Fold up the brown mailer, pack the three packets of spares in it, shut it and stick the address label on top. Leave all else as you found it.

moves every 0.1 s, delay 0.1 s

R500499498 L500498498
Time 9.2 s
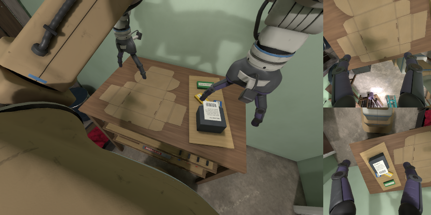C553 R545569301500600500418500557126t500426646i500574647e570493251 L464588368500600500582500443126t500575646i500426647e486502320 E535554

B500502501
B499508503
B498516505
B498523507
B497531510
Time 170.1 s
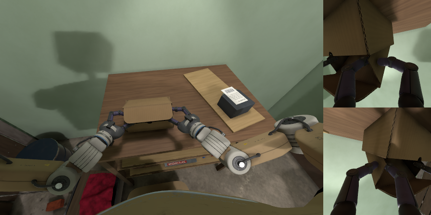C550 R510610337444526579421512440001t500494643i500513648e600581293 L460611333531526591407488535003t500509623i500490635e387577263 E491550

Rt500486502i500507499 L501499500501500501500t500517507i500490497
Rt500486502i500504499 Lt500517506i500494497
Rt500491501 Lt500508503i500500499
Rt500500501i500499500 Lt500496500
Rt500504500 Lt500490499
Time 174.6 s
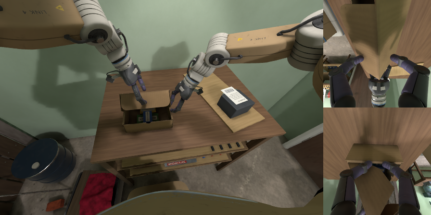C550 R511612345458591495513501401021t500480645i500518645e579525315 L481592340534594503486502599062t500539638i500460639e427513290 E491550

Ri500484494 L499520497511500502500i500502499
Rt500494503i500509503 L500519493514500502500i500504499
Rt500488505 L500520491515500501500
Rt500486505 L500520492514500501500i500504500
Rt500486505i500508503 L500521493513500502500
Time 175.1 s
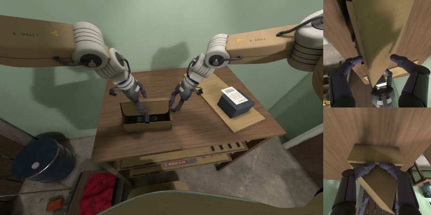C550 R511613345458591495513501401014t500485644i500516645e580525315 L481603338531592524487479597061t500539638i500461638e419517290 E491550

Rt500487504i500506502 L500520493513499502500i500504501e498508502
Rt500487504i500506502 L500515493508500501500e500507502
Rt500486504i500507502 L500510494e500504501
L500507495497500499500t500499501
Rt500486504i500506502 L500505495493500499500t500497501i500506500
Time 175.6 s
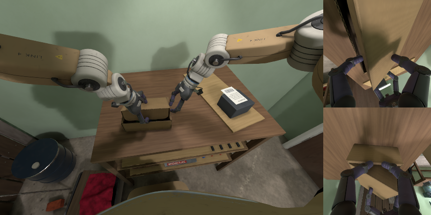C550 R511613345458591495514501401020t500482645i500519646e580525315 L482610335530589534487468594064t500541638i500460639e418519291 E491550

Rt500486504i500506502 L500504494491500499500
Rt500486504 L500503493489500499500t500495501
Rt500485504 L500501493482500498500i500507499
R498503499 L500500492476501497500t500493500
R499501499t500485503 L501501492479501497500t500492499
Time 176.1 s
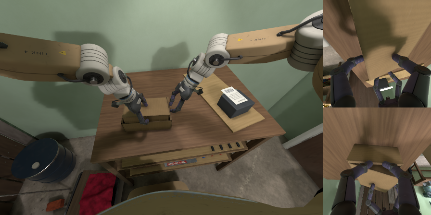C550 R511613345458591495513501401023t500481646i500520647e580525315 L482611332532593516486488598062t500543639i500464639e418520291 E491550

R499497499 L500503493485500498500t500493498i500501499
R502491499 L500505494490500499500t500495499i500497500
R509485499499500499500t500494501i500498499 L499506495493500499500i500496500
R527482495497501496500t500505499i500496499 Lt500498500
R543483490495502492500t500511498 Li500498500
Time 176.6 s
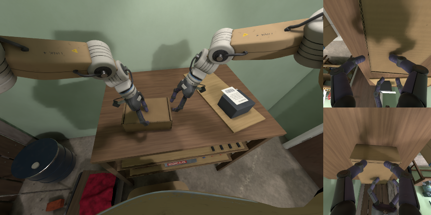C550 R516608344460591494513499401038t500468648i500523647e584521312 L483613329535593496486510599055t500535638i500463638e423524292 E491550

R551485488494502490500t500511498 L500492497t500501500
R553485488493502489500 L497484498499500499500i500499500
R552485489493503489500t500503499 L482480500500499493500t500503500
R551486489493503489500 L466481501500498486500t500503500
R551490489492503488500e506495496 L457482502500498482500
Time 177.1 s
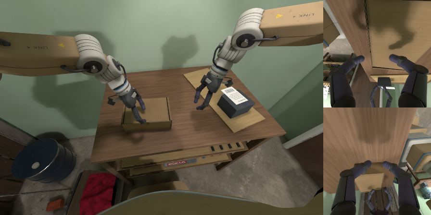C550 R544601339476596485506486401025t500479646i500521647e593513307 L475606329544590496486511598058t500537637i500462638e411523289 E491550

R552495489492503487500e501500500 L458484502499499483500
R554500488491503486500 L474489501500499489500
R553502489491503486500
R550504489494502490500
R543505491497501494500
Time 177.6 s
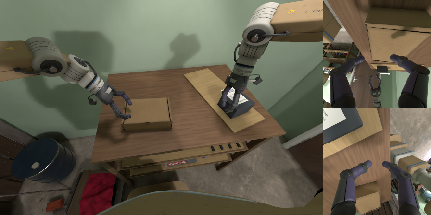C550 R572601334496596472496472404025t500479646i500521647e596512306 L465602330559581497486513598059t500538638i500462638e397525284 E491550

R526503493
R509500496499500498500
hold
hold
hold
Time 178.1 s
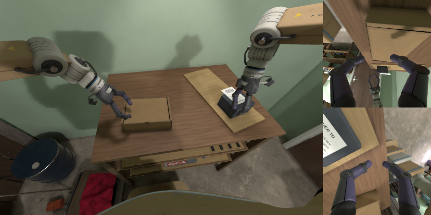C550 R579602333498596471495471404025t500479646i500521647e598513305 L465602330558581497486513598059t500538638i500462638e397525284 E491550

hold
R499499498
hold
hold
R499499498
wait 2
B500497502
B499489510
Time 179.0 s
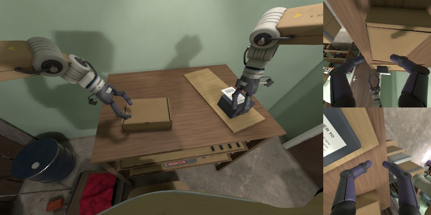C550 R579602333499596471495471404025t500479646i500521647e598513305 L465602330558581497486513598059t500538638i500462638e397525284 E491550

B498478521
R502499498 B497467532
B496457541
L502498499 B495449549
B495443555
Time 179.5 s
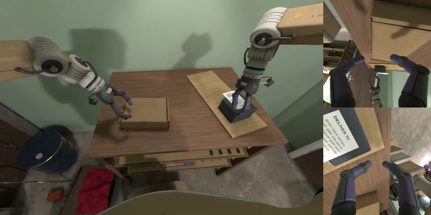C550 R579602332499596471495471404025t500479646i500521647e600513307 L466602330558581497486513598059t500538638i500462638e399525282 E491550

B496438559
B496437560
B496439558
B496442555
B496447550
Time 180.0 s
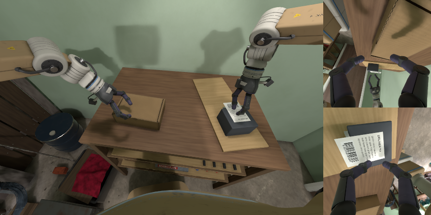C550 R579602333499596471495471405025t500479646i500521647e597513306 L465602330558581497486513598059t500538638i500462638e396525284 E491550

B496455542
B497465533
B498477522
B499489511
hold
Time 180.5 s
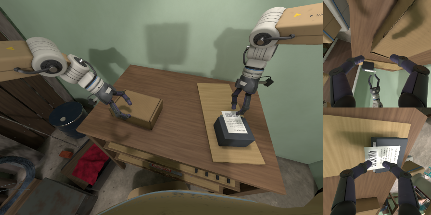C550 R578602333499596471495471405025t500479646i500521647e596513305 L464602330558581497486513598059t500538638i500462638e395525283 E491550

hold
hold
hold
hold
hold
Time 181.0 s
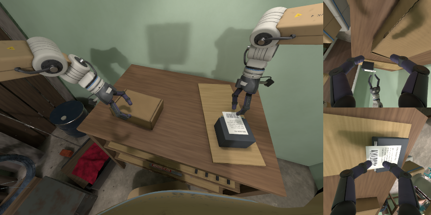C550 R579602333499596471495471404025t500479646i500521647e598513305 L465602330558581497486513598059t500538638i500462638e397525284 E491550

hold
R499501498t500498500i500502499
R499505498t500486500i500514499
R499506498t500479500i500521500
R499506498t500482500
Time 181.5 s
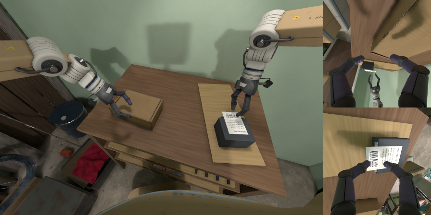C550 R579604332499596471495471405039t500471646i500527647e598513305 L465602330558581497486513598059t500538638i500462638e397525284 E491550

R499506498
R498506498
R498506498
R499506498500499500500
R499506497
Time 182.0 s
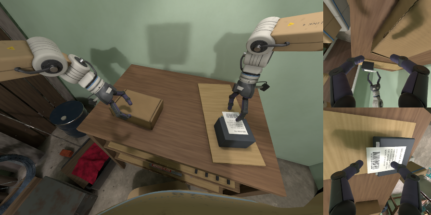C550 R578608332499596471496471405067t500458646i500541647e598516306 L465602330558581497486513598059t500538638i500462638e397525284 E491550

R499506497
R499504497
R499502496
R499500495
R500500495
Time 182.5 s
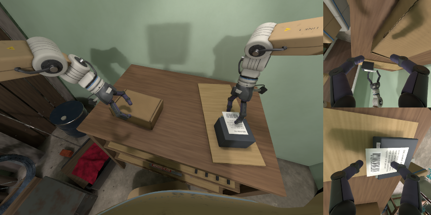C550 R578611331499596470496470405067t500458646i500541647e599518307 L465602330558581497486513598059t500538638i500462638e397525284 E491550

R500500495
R499500494
R499499494
R499498494
R499498494
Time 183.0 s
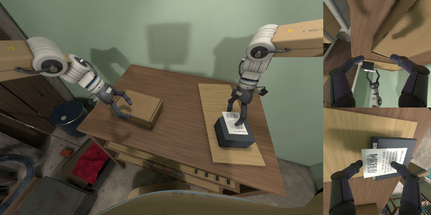C550 R578612329499596471496471405067t500458646i500541647e601518306 L465602330558581497486513598059t500538638i500462638e397525284 E491550

R499499494
R499499495
hold
hold
hold
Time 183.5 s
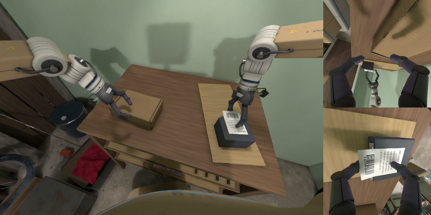C550 R578612327499596471496471405067t500458646i500541647e602518305 L465602330558581497486513598059t500538638i500462638e397525284 E491550

R500497500t500505500i500495500
R500495501
R499495501t500505500
R499495501t500505500i500495500
R500495501t500505500i500495500
R500495500t500505500i500495500
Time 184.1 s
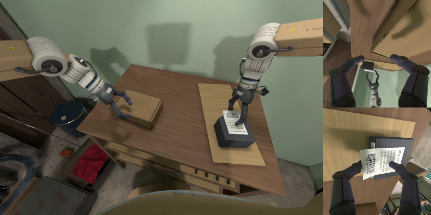C550 R578610329499596471496471405054t500464646i500536647e601517305 L465602330558581497486513598059t500538638i500462638e397525284 E491550

R499495500t500505500i500495500
R499495500t500505500i500494500
R500495500t500505500i500494500
R500495500t500505500i500494500
R500495500t500506500i500494500
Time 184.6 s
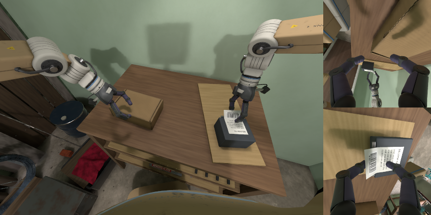C550 R578608330499596471496471405039t500472646i500528647e600516305 L465602330558581497486513598059t500538638i500462638e397525284 E491550

R499495499t500505500i500494500
R499496499t500505500i500494500
R499496499t500505500i500494500
R500496499t500505500i500494500
R500496499t500505500i500494500
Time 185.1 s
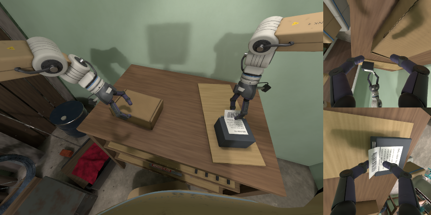C550 R578607330499596471496471405022t500480646i500519647e600515305 L465602330558581497486513598059t500538638i500462638e397525284 E491550

R499496499t500505500i500494500
R499496499t500505500i500494500
R499496499t500505500i500494500
Rt500505500i500494500
R500497498t500505500i500494500
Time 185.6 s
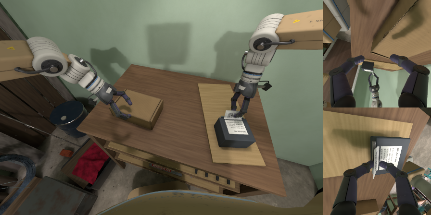C550 R578605330499596471496471405006t500488646i500511647e600515305 L465602330558581497486513598059t500538638i500462638e397525284 E491550

R500496498t500505500i500494500
Rt500506500
R499496499t500504498i500494497
R499496499t500507496i500488494
R499496498t500510494i500482490
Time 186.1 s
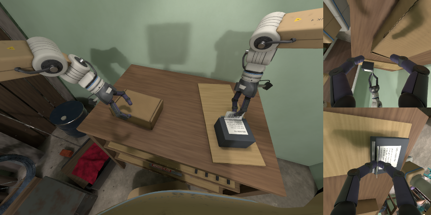C550 R578604330499596471496470405000t500492647i500507648e599514305 L465602330558581497486513598059t500538638i500462638e397525284 E491550

R500496498
R500495498501500500500t500511495
R499489496503500500500i500484492
R499482492506500500500
R499474486510500499500
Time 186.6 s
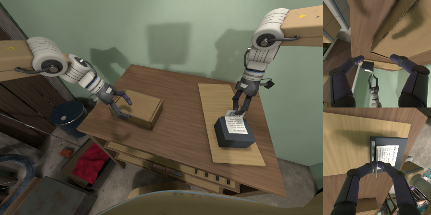C550 R578601330499596474496474404000t500493645i500505646e603511302 L465602330558581497486513598059t500538638i500462638e397525284 E491550

R499469480513500499500
R498464477514500499500e527481468
R498465477512500499500e518478469
R498477485507500499500e508484480
R499491494502500500500e501494494
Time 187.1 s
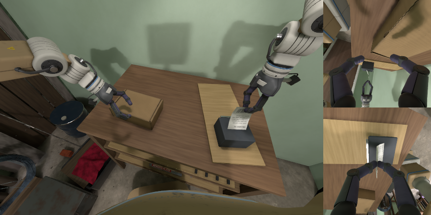C550 R578585321500600497496497400000t500493645i500505646e616502287 L465602330558581497486513598059t500538638i500462638e397525284 E491550

R499498499
hold
hold
B501506494
B502517483
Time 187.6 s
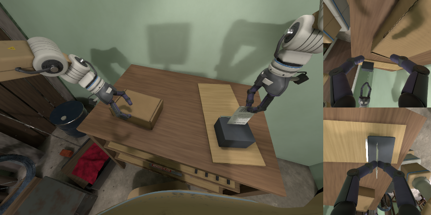C550 R578584320500600497496497400000t500493645i500505646e615502286 L465602330558581497486513598059t500538638i500462638e396525285 E491550

B504530471
B507542460
B509551451
B510558444
B511561441
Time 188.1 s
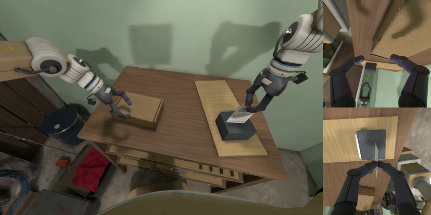C550 R577584321500600497496497400000t500493645i500505646e613502284 L464602331558581497486513598059t500538638i500462638e394525286 E491550

B512563439
B512564438
B511559442
B509554448
B507546456
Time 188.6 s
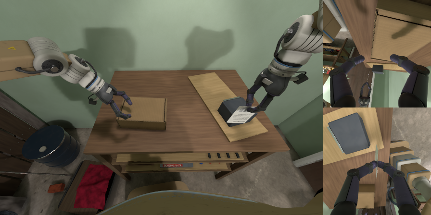C550 R578584321500600497496497400000t500493645i500505646e615502285 L465602331558581497486513598059t500538638i500462638e396525286 E491550

B506537465
B504524477
B502511489
hold
hold
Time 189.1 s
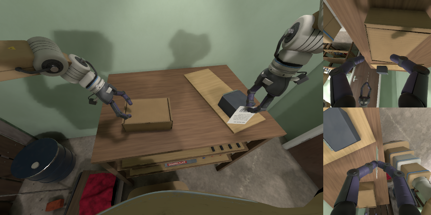C550 R578584321500600497496497400000t500493645i500505646e617502286 L466602331559581497486513598059t500538638i500462638e398525284 E491550

hold
hold
hold
hold
hold
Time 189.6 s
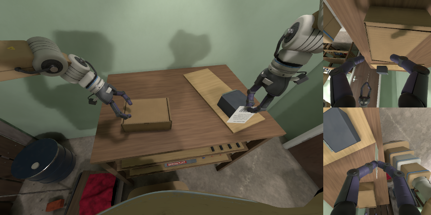C550 R578584321500600497496497400000t500493645i500505646e616502286 L465602330558581497486513598059t500538638i500462638e397525284 E491550

R485500503493509507500
R470501508486517514500
R463502511484520516500
R463503511484521516500
R464503509484521517500
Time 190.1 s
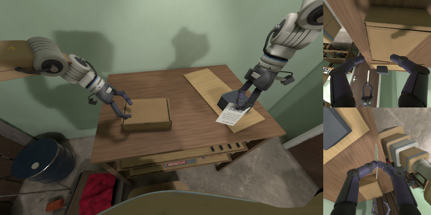C550 R565585324479596480475475406000t500493645i500505646e611507294 L465602330558581497486513598059t500538638i500462638e397525284 E491550

R464503509483521517500
R464503509483522517500
R462504509483522517500
R462506509484522518500
R462507509484522518500
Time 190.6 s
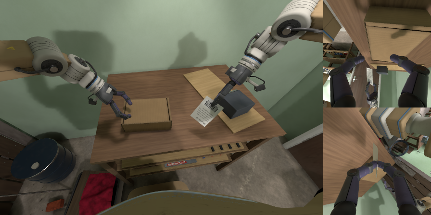C550 R545587329443575468456439434000t500494645i500505646e611522301 L465602330558581497486513598059t500538638i500462638e397525284 E491550

R461507508483522518500
R461506508484521517500
R459507509485521516500
R457508509486520515500
R452509510489516513500e488536504
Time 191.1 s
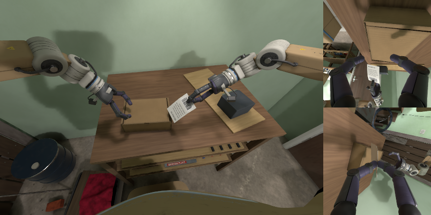C550 R523591334414546476461412473000t500494645i500505646e613545301 L465602330558581497486513598059t500538638i500462638e397525284 E491550

R448511512491513510500
R449512512493511508500
R452512510494509507500
R459513508496507505500
R467513506497506504500
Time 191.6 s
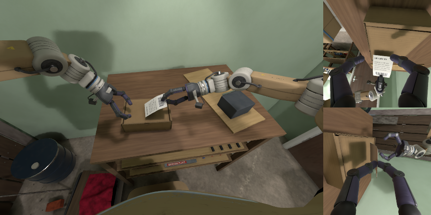C550 R497598341405528488472404495000t500494645i500505646e599559305 L465602330558581497486513598059t500538638i500462638e397525284 E491550

R481508503
hold
hold
hold
R500503499500500498500 L504504500500502500500
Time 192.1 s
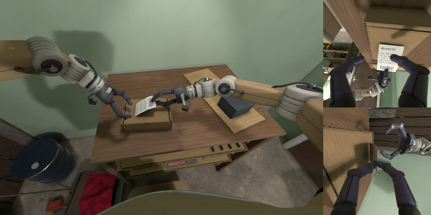C550 R491601342404526491474403498000t500494645i500505646e596562306 L465602330558581497486513598059t500538638i500462638e397525284 E491550

R499508499500500496500 L509510500500503500500
R500510499501500493500 L511513500500503500500
R501510499501500491500 L511512500500503500500
R501508498501500491500 L510509500
R501506498501500491500 L509509500
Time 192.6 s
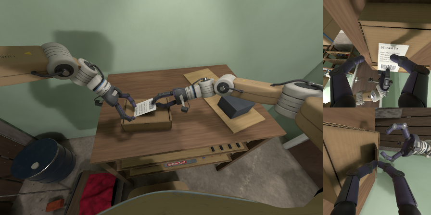C550 R491606342407536492464407497000t500494645i500505646e594560307 L470608331558581494491514599059t500538638i500462638e403529287 E491550

R500502498501500494500 L507509499
R500500499 L505510499
L502509498
L501507498
L500506498t500501501
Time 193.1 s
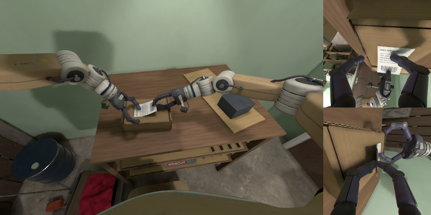C550 R491608342410542492458409496000t500493645i500505646e593559308 L473613331558581494491513599059t500538637i500462638e405532288 E491550

L499507498
L499508498
L499510497
Lt500506503
Lt500507504
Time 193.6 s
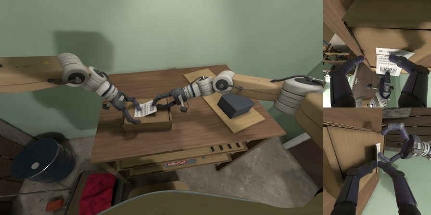C550 R491608343410542492458409496000t500493645i500505646e593559309 L473614333559581496491511599055t500534635i500462638e405533289 E491550

Lt500508505
Lt500509505
Lt500510505
hold
hold
hold
